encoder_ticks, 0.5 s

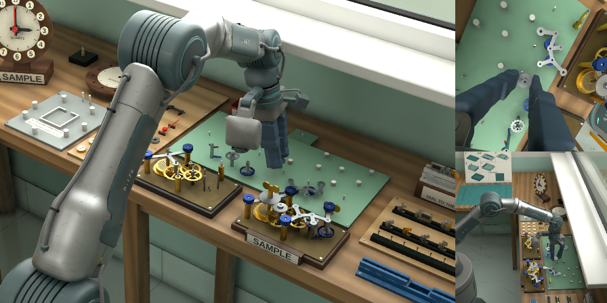R joints 9 40 78 -16 64 -88, 651 -163 34, -7 -24 -97, -100 7 5, 24. Torso joints 25. Base. Camera -617 -439 934, 79 24 -56, 32 -95 5
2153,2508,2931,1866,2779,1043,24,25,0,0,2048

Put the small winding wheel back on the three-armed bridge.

2136,2445,2996,1901,2757,1533,21,25,0,0,2048
